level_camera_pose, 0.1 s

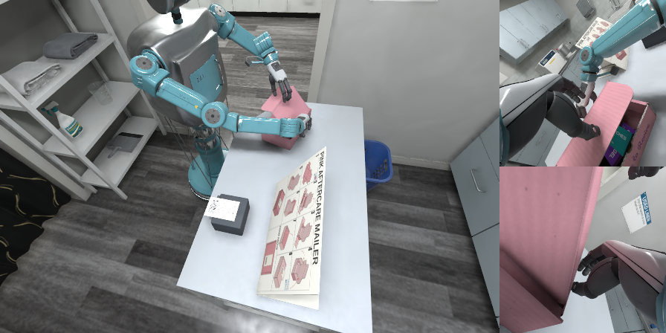R 194 779 753, 32 93 15, 44 -29 85, 25, tips 15 27 124, 21 67 125, 4 67 125. L 83 637 833, 12 97 -21, -50 25 83, 65, tips 15 -7 124, 21 -87 125, 4 -87 125. Base. Camera 833, -6 81 59, 100 8 0
R548695438532593515544471585025t500500500i500500500m500500500 L521659458512597479450525583065t500500500i500500500m500500500 B500500500

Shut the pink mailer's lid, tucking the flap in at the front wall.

R547695439532593515543471586025t500499499m500499500 L521661458513597479449525582066
